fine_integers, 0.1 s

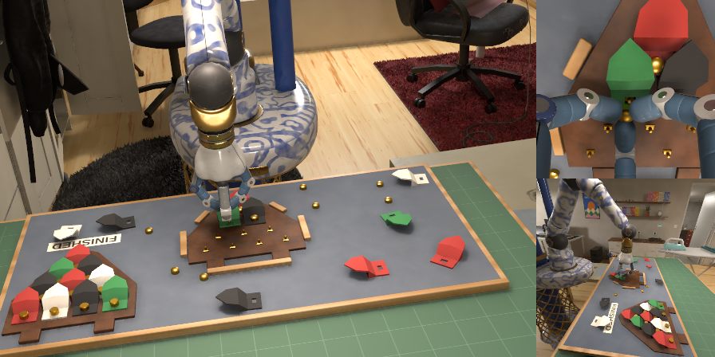R 462 -35 49, -10 0 -99, 50 86 -5, 9, tips 0 -12 131, 11 6 132, -11 6 132. Base. Camera 1541 -43 707, -87 7 -49, 12 99 -8
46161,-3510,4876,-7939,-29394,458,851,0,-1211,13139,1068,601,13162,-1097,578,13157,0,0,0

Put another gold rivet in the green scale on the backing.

46386,-3050,4253,-7934,-29364,384,0,0,-310,12438,-328,-200,11963,310,-218,11956,-7,1,-1
